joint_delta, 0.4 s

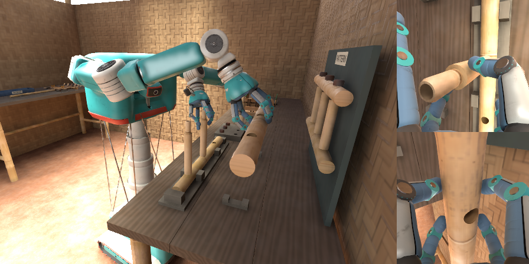R joints 82 37 -42 53 -120 76 -119, 726 -233 291, 57 13 -81, 71 -58 41, 54, tips 0 -35 122, 32 0 123, 0 32 123, -35 0 122. L joints 80 22 -64 103 -127 81 -35, 459 -68 193, 44 -34 -83, -62 -78 -2, 25, tips 0 17 123, 80 0 121, 0 -21 123, -75 0 122. Torso joints 424. Base. Camera 878 -755 449, -51 79 -34, 84 55 2

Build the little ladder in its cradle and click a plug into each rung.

R500501500501500501501485t500519493i474502490m503474490r529502488 L496499496499495496500504t500502500i504500498m500499500r496500498 B500500500
